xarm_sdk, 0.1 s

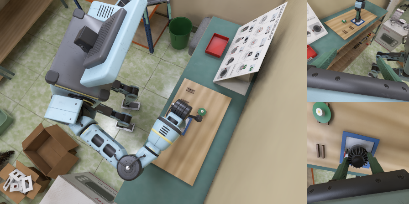R 528 -135 67, 0 0 -100, 18 -98 0, 50. L 325 328 251, 30 -74 -60, -95 -31 -9, 110. Base. Camera 530 -347 1025, -16 28 -95, 97 22 -10
right.set_servo_cartesian([528.1, -135.1, 67.0, 180.0, 0.0, 10.4])
right.set_gripper_position(386)
left.set_servo_cartesian([324.8, 328.0, 251.4, -171.7, -52.5, -78.3])
left.set_gripper_position(850)
base.move(0.0, 0.0, 0.0)

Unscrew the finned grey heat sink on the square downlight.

right.set_servo_cartesian([528.1, -135.4, 66.9, 180.0, -0.5, 30.9])
right.set_gripper_position(309)
left.set_servo_cartesian([324.8, 327.8, 251.7, -171.7, -52.5, -78.4])
base.move(-0.1, -0.2, 0.0)
